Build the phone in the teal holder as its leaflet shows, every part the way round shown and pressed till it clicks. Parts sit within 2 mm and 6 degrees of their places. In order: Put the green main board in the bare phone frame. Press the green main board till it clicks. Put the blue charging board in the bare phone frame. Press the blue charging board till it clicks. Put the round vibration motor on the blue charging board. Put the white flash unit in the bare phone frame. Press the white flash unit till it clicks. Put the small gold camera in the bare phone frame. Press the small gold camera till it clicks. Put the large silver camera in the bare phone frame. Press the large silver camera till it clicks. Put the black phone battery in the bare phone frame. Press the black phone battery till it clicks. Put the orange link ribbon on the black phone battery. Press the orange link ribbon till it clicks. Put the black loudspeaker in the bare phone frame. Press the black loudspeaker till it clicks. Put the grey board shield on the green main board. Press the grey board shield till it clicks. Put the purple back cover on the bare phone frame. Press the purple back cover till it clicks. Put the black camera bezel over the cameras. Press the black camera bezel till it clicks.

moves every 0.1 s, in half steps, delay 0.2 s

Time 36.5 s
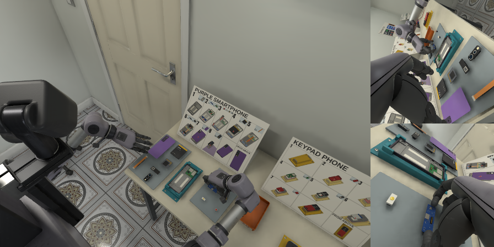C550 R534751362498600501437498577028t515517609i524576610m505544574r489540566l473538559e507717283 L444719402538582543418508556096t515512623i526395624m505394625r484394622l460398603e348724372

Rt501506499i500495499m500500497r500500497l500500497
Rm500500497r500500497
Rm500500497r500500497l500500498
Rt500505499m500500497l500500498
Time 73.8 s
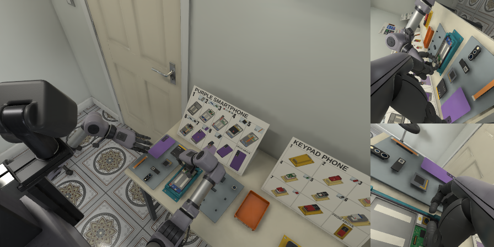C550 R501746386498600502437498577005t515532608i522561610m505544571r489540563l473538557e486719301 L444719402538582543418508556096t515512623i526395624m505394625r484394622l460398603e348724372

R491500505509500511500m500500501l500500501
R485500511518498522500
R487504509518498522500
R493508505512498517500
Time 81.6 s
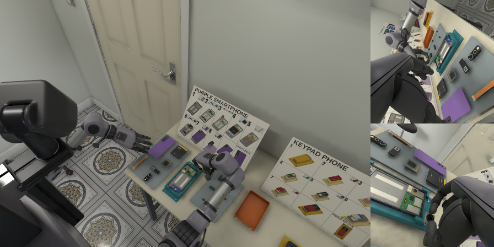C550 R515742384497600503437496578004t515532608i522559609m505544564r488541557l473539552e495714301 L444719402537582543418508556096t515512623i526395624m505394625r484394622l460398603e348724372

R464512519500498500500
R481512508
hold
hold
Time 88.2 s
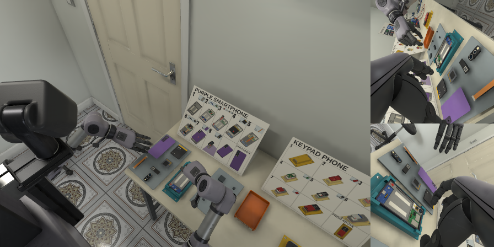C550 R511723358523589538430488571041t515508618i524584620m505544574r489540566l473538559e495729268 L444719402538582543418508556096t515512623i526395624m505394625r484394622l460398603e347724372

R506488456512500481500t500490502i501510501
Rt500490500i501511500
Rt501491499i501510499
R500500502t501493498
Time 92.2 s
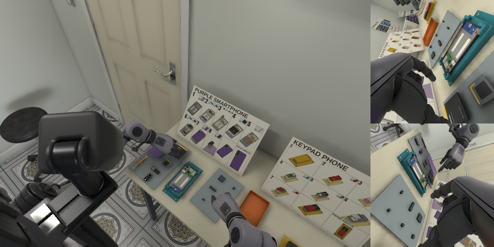C550 R540719329535582546429492570072t515487623i526605625m505544574r489540566l473538559e526728233 L487733405536586537419509558043t515494625i524417626m505457574r489460566l473462559e399725356

L529544537r500500501
L514530519t500503500
hold
L500504502
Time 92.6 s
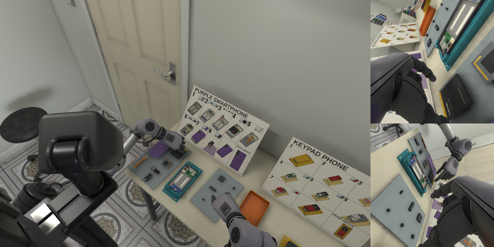C550 R540719329535582546429492570072t515487623i526605625m505544574r489540566l473538559e526728233 L494742413534587536419508558046t515496625i524412626m505457574r489460566l473462559e407722358

hold
hold
L500506500
L500514500
L500524500
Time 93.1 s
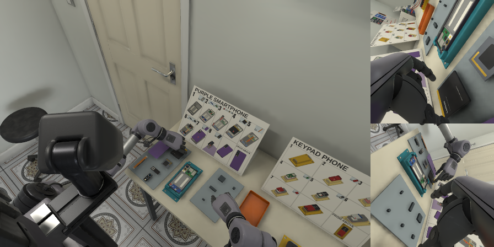C550 R540719329535582546429492569072t515487623i526605625m505544574r489540566l473538559e526728233 L494743413534586537419508558047t515496625i524412626m505457574r489460566l473462559e407723358

L500526500500502500500
L500520500
L500512500
hold
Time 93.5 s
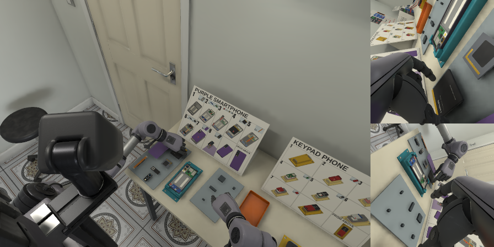C550 R540719329535582546429492570072t515487623i526605625m505544574r489540566l473538559e526728233 L494748413535587536419508559047t515496625i524412626m505457574r489460566l473462559e407723357

hold
Li500501500
Lt500496500i500505500
Lt500493500i499508500
Lt500490500i499510500
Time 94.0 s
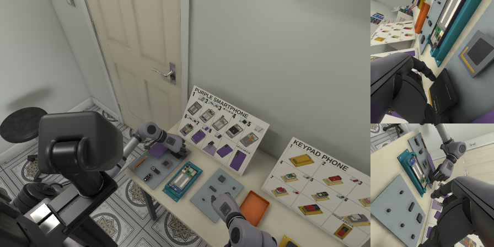C550 R540719329535582546429492569072t515487623i526605625m505544574r489540566l473538559e526728233 L494748413535587536419508559046t515496625i524412626m505457574r489460566l473462559e407723357

Lt500491500i500505500
Lt500501500i500502500
Lt500494500i499509499m500500498r500500498l500500499
Lt501488499i499516498m500500497r500500497l500500497
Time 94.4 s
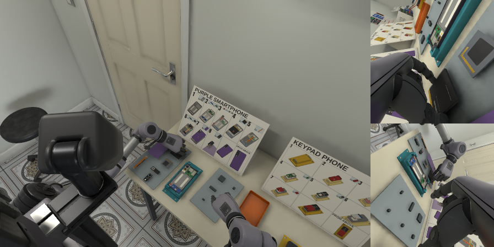C550 R540719329535582546429492569072t515487623i526605625m505544574r489540566l473538559e526728233 L494748413535587536419508559037t515489625i524418626m505457574r489460566l473462559e407723357

Lt502483498i499517497m500500497
Lt502481498i499517497m500500497r500500497
Li499517497m500500497r500500497l500500498
Lm500500497l500500498
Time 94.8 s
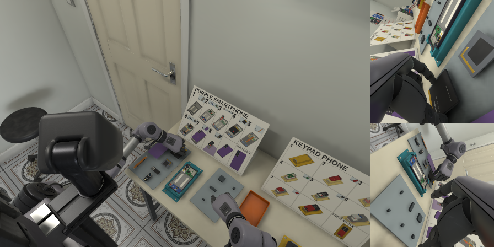C550 R540719329535582546429492569072t515487623i526605625m505544574r489540566l473538559e526728233 L494748413535587536419508559036t514490624i523421626m505456571r489460563l473462556e407723357

Lm500500497r500500497l500500498
Lm500500497l500499498
L500494500m500500497r500499497l500499498
L500488500
L501480494t503482498m500500497r500499498l500499498
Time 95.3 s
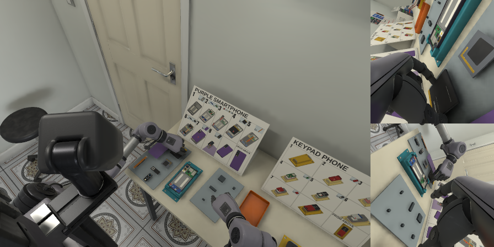C550 R540719329535582546429492569072t515487623i526605625m505544574r489540566l473538559e526728233 L494748413535587536419508559036t514490625i523421626m505456566r489460559l473462553e407723357

L501476484502500498500
L504472460504498496500m500499498r500499498
L504470434507498495500
L506472408509498493500
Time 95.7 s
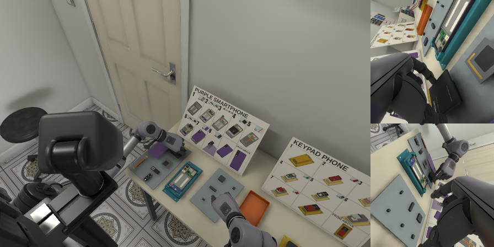C550 R540719329535582546429492569072t515487623i526605625m505544574r489540566l473538559e526728233 L494743410536585538419508558036t514490624i523421626m505456563r488458557l472461551e406725356

L508478396511498493500
L508486388511498491500
L508492388509498491500
L507500400507500493500
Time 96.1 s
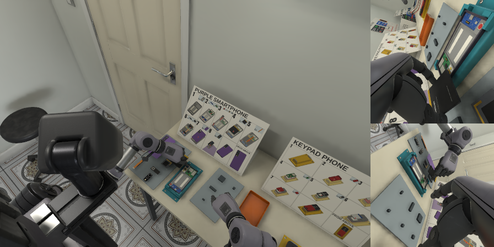C550 R540719329535582546429492569072t515487623i526605625m505544574r489540566l473538559e526728233 L496738390539580545418508557037t514490624i523421626m505455563r488458556l472461551e403733341

L506506416507500495500
L503512444504500496500
L501514466502500496500
L501510488
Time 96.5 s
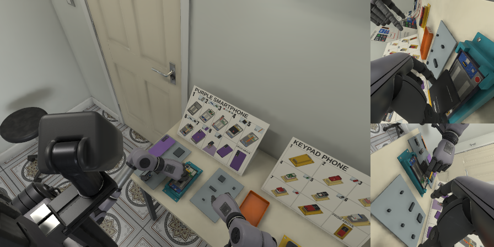C550 R540719329535582546429492569072t515487623i526605625m505544574r489540566l473538559e526728233 L497739373542576549418508557037t514490624i523421626m505455563r488458556l472461551e403739323

hold
hold
L500500500
hold
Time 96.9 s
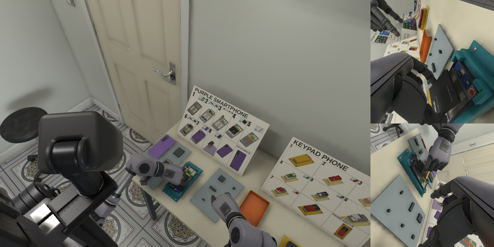C550 R540719329535582546429492569072t515487623i526605625m505544574r489540566l473538559e526728233 L497740371543576549418509557037t514490624i523421626m505455563r488458556l472461551e403739321

L500502500500500502500
L502506502500500504500t504482498r500499500l500499499
L504512502497498508500
L504516502495496510500
L502512502
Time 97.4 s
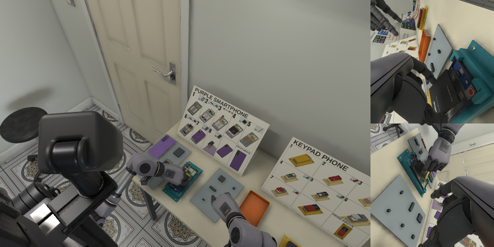C550 R540719329535582546429492570072t515487623i526605625m505544574r489540566l473538559e526728233 L497742372540577549418507557037t515490625i523421626m505455563r488457556l472460551e404739321

L500508502498500504500
L500504500500500502500
hold
hold
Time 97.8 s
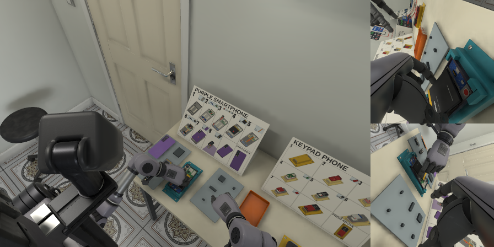C550 R540719329535582546429492569072t515487623i526605625m505544574r489540566l473538559e526728233 L498744372537579548417505556037t516490625i523421626m505455563r488457556l472460550e405739321

L500500500
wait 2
L500502500
Lt501482498
L500502498
L500502496
hold
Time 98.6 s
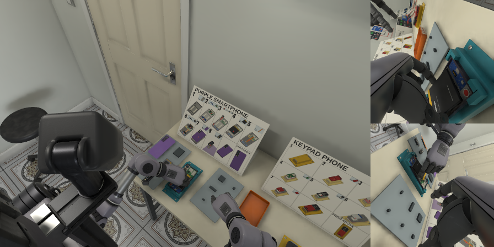C550 R540719329535582546429492569072t515487623i526605625m505544574r489540566l473538559e526728233 L498744372537579548417505556037t515490625i523421626m505455563r488457556l472460550e405739321

L500502498496500498500
L498502500494500495500t502486499i499513498
L498502500496500496500t501495500i500504500
Lt500501500i500499500
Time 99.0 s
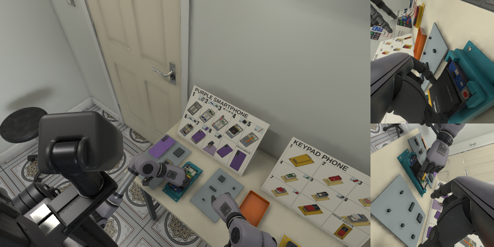C550 R540719329535582546429492569072t515487623i526605625m505544574r489540566l473538559e526728233 L498744371538580547417507555037t514490624i523421626m505455563r488457556l472460550e405739321

hold
Lt500501500
Lt500501500i500499500
Lt500503500i500497500
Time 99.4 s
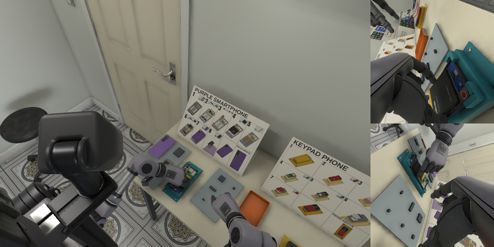C550 R540719329535582546429492569072t515487623i526605625m505544574r489540566l473538559e526728233 L498744371539580546417509555039t514491624i524419626m505455563r488457556l472460550e404739320

Lt501505500i501493500m500501503r500501503l500501503
Lt501504500i501495500m500500506r500501505l501502505
Lt500501500m500500506r500501505l501503506
Lt500499500m500500506r500501505l500502505
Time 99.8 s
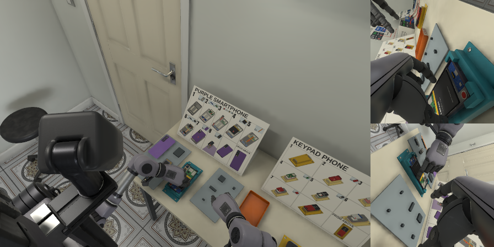C550 R540719329535582546429492569072t515487623i526605625m505544574r489540566l473538559e526728233 L498744371539580546417509555045t515495625i524414626m505456564r488458557l472460552e404739320

L500496500m500500505r500501505l500500504
L500490500m500501504r500501504l500500503
L500484500m500500503r500501503
L500482502
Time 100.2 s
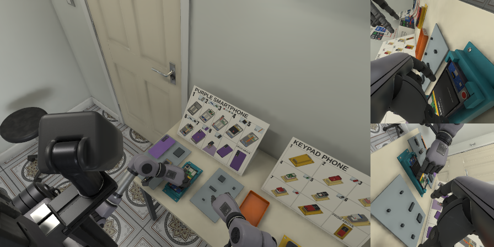C550 R540719329535582546429492569072t515487623i526605625m505544574r489540566l473538559e526728233 L498744371539580546417509555045t515495625i524413626m505456572r489459564l473462558e404739321

hold
hold
hold
L509498491494502499500
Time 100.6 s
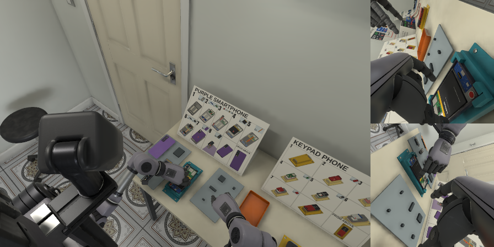C550 R540719329535582546429492569072t515487623i526605625m505544574r489540566l473538559e526728233 L497741371539580546417509555045t515495625i524413626m505456574r489460566l473463559e405739322

L518496484488502501500
L529496473482504500500
L533500469480504500500
L524504474482504500500
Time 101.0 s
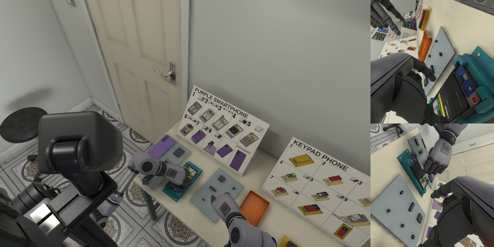C550 R540719329535582546429492570072t515487623i526605625m505544574r489540566l473538559e526728233 L500741369539582542418511556045t515495625i524413626m505456574r489460566l473463559e409739321

L513506487
L502508496496500500500
L500510500498500500500
L500512500
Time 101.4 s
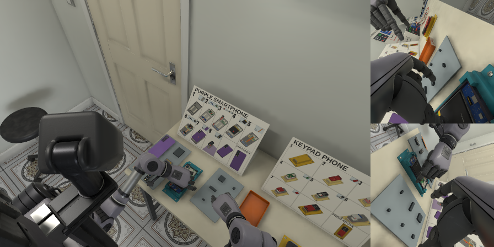C550 R540719329535582546429492570072t515487623i526605625m505544574r489540566l473538559e526728233 L504742364540586532419517556045t515495625i524413626m505456574r489460566l473463559e413738320

L500510500
L500510500
L500512500
Lt502500500
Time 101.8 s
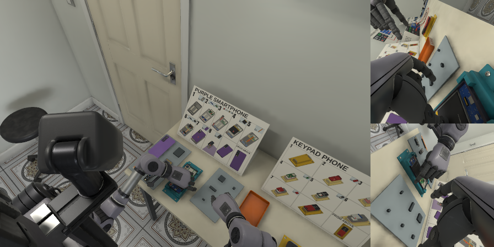C550 R540719329535582546429492569072t515487623i526605625m505544574r489540566l473538559e526728233 L504743364540586532419517556045t514494624i524413626m505456574r489460566l473463559e412738319

Lt503500500
L502500502t504500500
L500486504
L491472513t504500500
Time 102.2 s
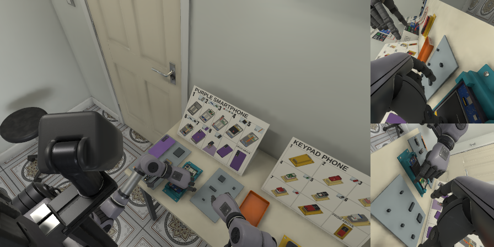C550 R540719329535582546429492569072t515487623i526605625m505544574r489540566l473538559e526728233 L504743364539586533418516556045t513494624i524413626m505456574r489460566l473463559e413738319

L480466522t501500500
L482478520t499500500
hold
hold
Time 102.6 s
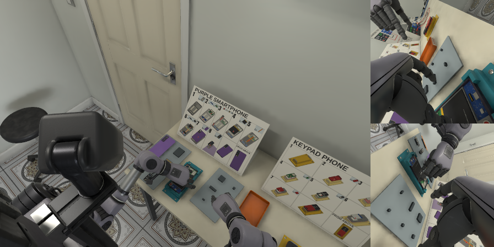C550 R540719329535582546429492569072t515487623i526605625m505544574r489540566l473538559e526728233 L502738367540586532419517556045t517494624i524413626m505456574r489460566l473463559e411738325

L502500498
hold
Lt499502500i500497500
Lt500507501i501492501
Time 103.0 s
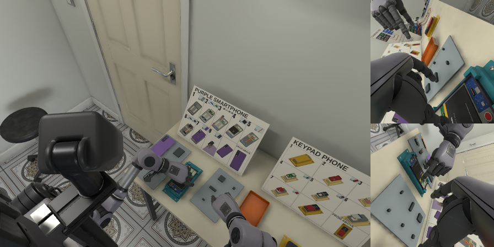C550 R540719329535582546429492569072t515487623i526605625m505544574r489540566l473538559e526728233 L501738367540586532419517556045t515494624i524413626m505456574r489460566l473463559e411737325

Lt499513500i501486500
Lt500515499i501486499
Lt500511498i501491498
hold
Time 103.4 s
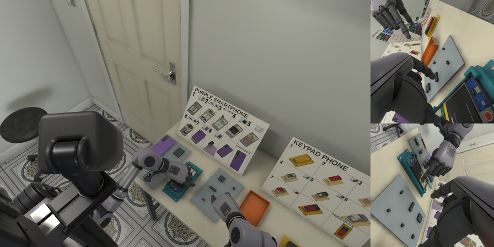C550 R540719329535582546429492569072t515487623i526605625m505544574r489540566l473538559e526728233 L501738367540586532419517556060t515504625i525401626m505456574r489460566l473463559e411737325

hold
hold
hold
L483500514496500504500t500494502i500501500
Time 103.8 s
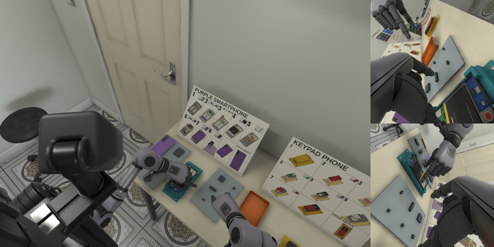C550 R540719329535582546429492569072t515487623i526605625m505544574r489540566l473538559e526728233 L501738367540586532419517556070t515512623i526398626m505456574r489460566l473463559e411737325

L463502531491500507500t500490501i500503500
L443502547489500513500t500487501i499506500
L433504556487500515500t500488499i499506499
L431504556485500515500t500490494
L430506558484498517500t500490489i499506497
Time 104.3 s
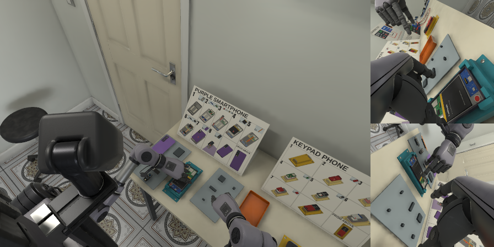C550 R540719329535582546429491569072t515487623i526605625m505544574r489540566l473538559e526728233 L493738374535590526418516555055t515501624i525405627m505456574r489460566l473463559e402735338

L428506558484498517500t500490486i499507493
L428506558484500517500t500490489i499509489
L431508556485500515500t500490494i499509487
L430510558484500517500t500489498i499510490
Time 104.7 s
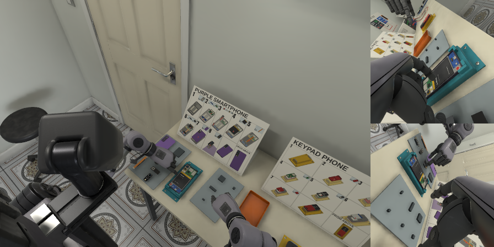C550 R540719329535582546429491569072t515487623i526605625m505544574r489540566l473538559e526728233 L478740385525596516416513553037t515487612i524415622m505456574r489460566l473463559e391729350

L431512556486498517500t500490499i499510494
L430512558486498517500t500490499i499510498
L435514552487500515500t500493500i499510500
L441518547487500513500t500501500i500502500
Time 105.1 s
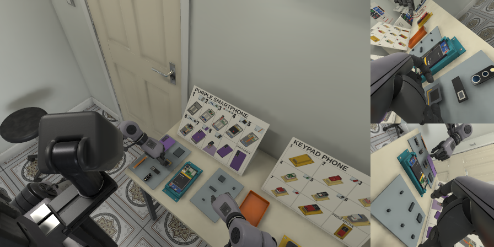C550 R540719329535582546429491569072t515487623i526605625m505544574r489540566l473538559e526728233 L463742396514599506415509551018t515475609i523427610m505456574r489460566l473463559e384722359

L457520534491500511500t501500499i500505498m500500499r500500499l500500499
L474520522493500507500t500508500i500502500m500501500r500500501l500499500
L489512509t500502500i499504500r500500501
L498504504500500502500t500498500i500503501m500500501r500500501l500500501
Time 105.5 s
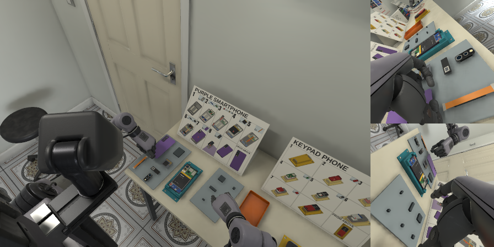C550 R540719329535582546429492569072t515487623i526605625m505544574r489540566l473538559e526728233 L452746405505600497414506551012t516472608i523435609m505456574r489460566l473463559e382718363

L500500500t500496500
Lt500495500
L500502500t501493498i500507497m500500498r500500498l500500499
L500508500t500499500i500499500m500500499r500500499l500500499
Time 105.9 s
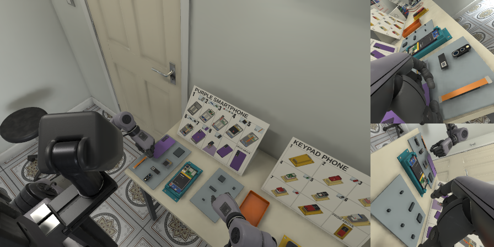C550 R540719329535582546429492569072t515487623i526605625m505544574r489540566l473538559e526728233 L451746405505600496414506551010t516472608i522438609m505457575r489460567l473462560e382718364

L500514500t500498499i500503499
L500522500t499502501i500496502m500500501r500500501
L500526500i500498501l500500501
L502522500
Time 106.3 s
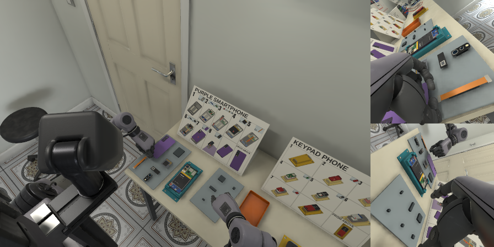C550 R540719329535582546429492569072t515487623i526605625m505544574r489540566l473538559e526728233 L451748405504600496414506551005t516468607i522440609m505456574r489460565l473462559e383718363

L502512500
hold
hold
Lt500498500i500502500
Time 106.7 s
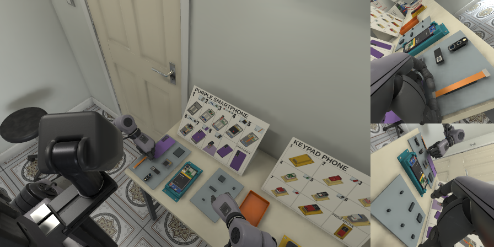C550 R540719329535582546429492569072t515487623i526605625m505544574r489540566l473538559e526728233 L451752405504600496414506551007t515469608i522438610m505456574r489460566l473462560e383719362

Lt500494500i499505500
Lt500495500
Lt500496500i499505500
Lt500498500i499505500
Lt500502499i500501499
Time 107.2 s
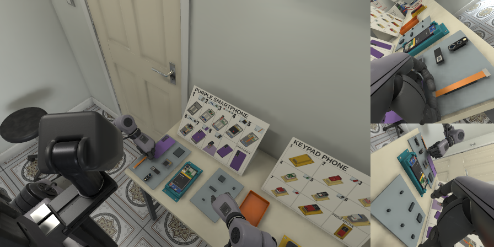C550 R540719329535582546429492569072t515487623i526605625m505544574r489540566l473538559e526728233 L451752405504600496414506551000t515465608i522442610m505456574r489460566l473462560e383719362

Lt501499498i500503497m500500498r500500498l500500498
Lt501497498i500503497m500500497r500500497
Lt501495498i500504498m500500497l500500497
Lm500500497r500500497
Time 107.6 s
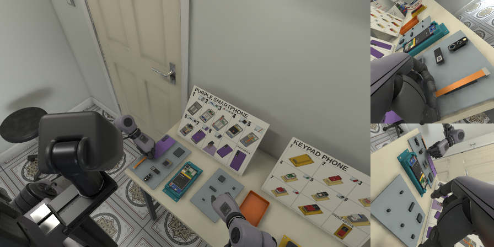C550 R540719329535582546429492569072t515487623i526605625m505544574r489540566l473538559e526728233 L451752405504600496414506551001t515466608i522444609m505456573r489460565l473462559e383719362

Lm500500497r500500497l500500498
Lm500500497l500500498
Lm500500497r500500497l500500498
hold
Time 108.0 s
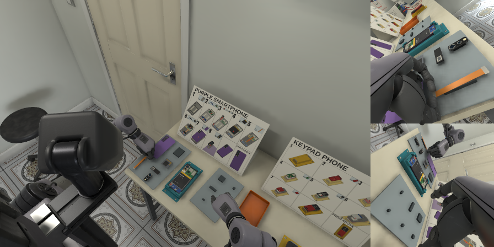C550 R540719329535582546429492569072t515487623i526605625m505544574r489540566l473538559e526728233 L451752405504600497414506551001t515466608i522443609m505456568r489460560l473462555e383719362

L500496500m500500497r500499498l500499498
L500490498
L504482496
L515478493m500499499r500499499l500499499
L536476483
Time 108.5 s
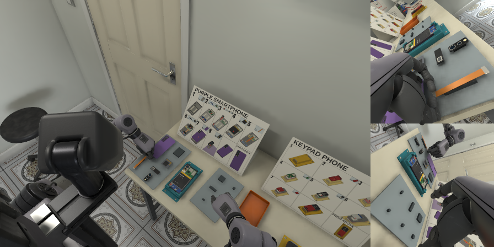C550 R540719329535582546429492569072t515487623i526605625m505544574r489540566l473538559e526728233 L452751405504600497414506551001t515466608i522443609m505456565r488459559l473462553e383719363

L557476471500498500500
L576478463
L586482456
L593484454
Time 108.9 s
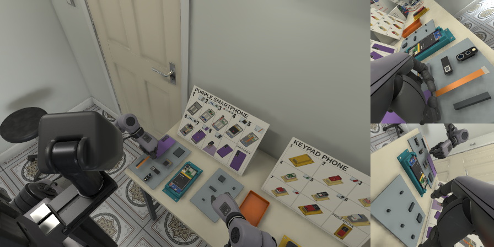C550 R540719329535582546429492570072t515487623i526605625m505544574r489540566l473538559e526728233 L460746401504600497414505550001t515466608i522443609m505455565r488458558l472461553e390721362

L593490454498498500500
L593492454
L593496452500498500500
L595498453
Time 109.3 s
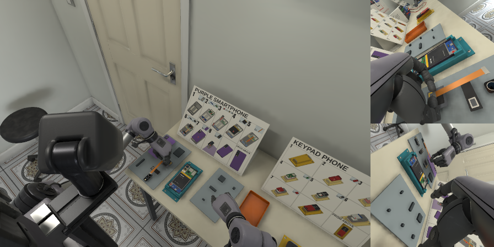C550 R540719329535582546429492570072t515487623i526605625m505544574r489540566l473538559e526728233 L479743392504600496413506549001t515466608i522443609m505455565r488458558l472461553e407724357

L593502454500498500500
L582506457
L565510466
L546514476
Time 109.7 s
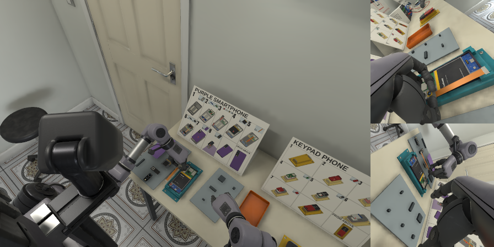C550 R540719329535582546429492570072t515487623i526605625m505544574r489540566l473538559e526728233 L500743381504600496413505548001t515466608i522443609m505455565r488458558l472461553e423724350

L527514486
L511508495
hold
hold
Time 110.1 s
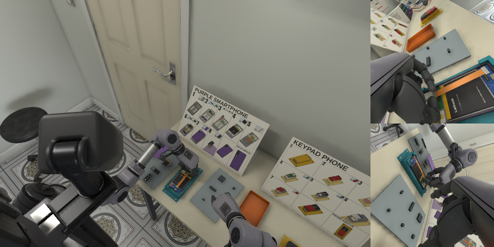C550 R540719329535582546429492570072t515487623i526605625m505544574r489540566l473538559e526728233 L506746378504600496413505548001t515466608i522443609m505455565r488458558l472461553e428724347

hold
L500500500500498500500
L500502500
L500508500502504500500
L502514500504508502500
